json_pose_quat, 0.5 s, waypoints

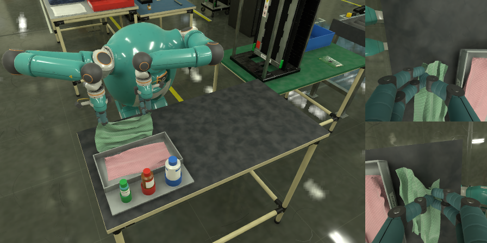R 348 -330 93, -2 0 -100, -99 13 2, 0, tips 0 4 142, 12 17 144, -12 15 146. L 366 -149 94, -2 0 -100, 99 -13 -2, 0, tips 0 -3 143, 12 -10 144, -12 -1 146. Base. Camera 1188 -483 798, -64 40 -66, 52 85 1
{"right": {"position": [0.348, -0.330, 0.093], "rotation": [0.009, 0.660, -0.752, -0.008], "gripper": 0.000, "thumb": [0.000, 0.004, 0.142], "index": [0.012, 0.017, 0.144], "middle": [-0.012, 0.015, 0.146]}, "left": {"position": [0.366, -0.149, 0.094], "rotation": [0.007, -0.752, -0.659, 0.005], "gripper": 0.000, "thumb": [0.000, -0.003, 0.143], "index": [0.012, -0.010, 0.144], "middle": [-0.012, -0.001, 0.146]}, "base": [0.000, 0.000, 0.000]}

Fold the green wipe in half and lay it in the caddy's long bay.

{"right": {"position": [0.349, -0.330, 0.105], "rotation": [0.009, 0.662, -0.749, -0.008], "thumb": [0.000, 0.013, 0.137], "index": [0.012, 0.015, 0.143], "middle": [-0.012, 0.003, 0.142]}, "left": {"position": [0.366, -0.149, 0.106], "thumb": [0.000, -0.013, 0.137], "index": [0.012, -0.006, 0.143], "middle": [-0.012, 0.010, 0.141]}, "base": [0.000, 0.000, 0.001]}
